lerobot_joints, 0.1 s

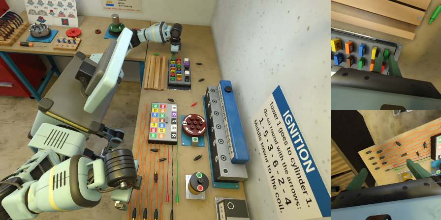R joints 21 132 39 91 133 -104 27, 440 -372 268, 0 0 -100, 0 100 0, 110. L joints -40 100 94 83 91 -108 12, 466 584 69, 0 0 -100, -14 99 -1, 18. Torso joints 270. Base. Camera 543 -495 912, -5 58 -81, 98 17 6
{"right_j1.pos": 20.8, "right_j2.pos": 132.4, "right_j3.pos": 39.3, "right_j4.pos": 90.8, "right_j5.pos": 132.6, "right_j6.pos": -104.3, "right_j7.pos": 26.8, "right_grip.pos": 100, "left_j1.pos": -40.0, "left_j2.pos": 100.5, "left_j3.pos": 93.7, "left_j4.pos": 83.0, "left_j5.pos": 90.8, "left_j6.pos": -108.2, "left_j7.pos": 12.0, "left_grip.pos": 16, "t1.pos": 270.2, "forward.pos": 0.0, "left.pos": 0.0, "turn_left.pos": 0.0}

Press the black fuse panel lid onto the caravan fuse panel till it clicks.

{"right_j1.pos": 20.8, "right_j2.pos": 132.4, "right_j3.pos": 39.3, "right_j4.pos": 90.8, "right_j5.pos": 132.6, "right_j6.pos": -104.3, "right_j7.pos": 26.8, "right_grip.pos": 100, "left_j1.pos": -35.1, "left_j2.pos": 102.8, "left_j3.pos": 94.6, "left_j4.pos": 80.8, "left_j5.pos": 91.0, "left_j6.pos": -113.4, "left_j7.pos": 11.9, "left_grip.pos": 16, "t1.pos": 270.2, "forward.pos": 0.0, "left.pos": 0.0, "turn_left.pos": 0.0}
